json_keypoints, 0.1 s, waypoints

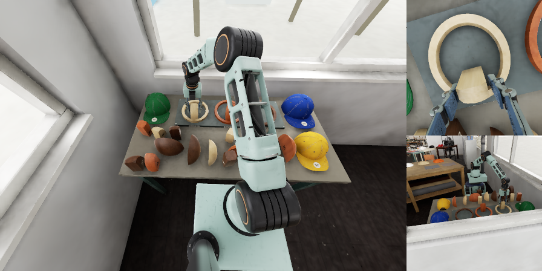R 591 217 84, 0 0 -100, 1 -100 0, 59. Base. Camera -11 138 731, 53 2 -85, 4 -100 0
{"arm": {"points": [590.7, 216.7, 203.7, 590.8, 256.5, 83.8, 591.3, 177.9, 83.5]}, "base": [0.0, 0.0, 0.000]}

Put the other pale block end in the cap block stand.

{"arm": {"points": [589.3, 217.6, 205.7, 590.6, 257.3, 85.5, 591.6, 177.1, 85.8]}}
